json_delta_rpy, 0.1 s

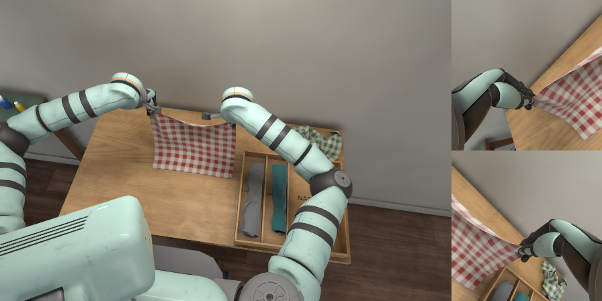R 550 -115 227, -14 0 -99, 99 0 -14, 0, tips 14 41 104, 18 46 107, 4 31 100. L 550 138 228, -14 0 -99, -99 0 14, 0, tips 13 -42 103, 19 -44 106, 4 -35 103. Base. Camera 52 -138 985, 47 3 -88, 14 -99 3

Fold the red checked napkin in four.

{"right": {"position": {"x": -8.1, "y": 0.0, "z": 7.7}, "rotation": {"roll": 0.0, "pitch": -0.2, "yaw": 0.0}}, "left": {"position": {"x": -8.3, "y": 0.0, "z": 7.5}}}
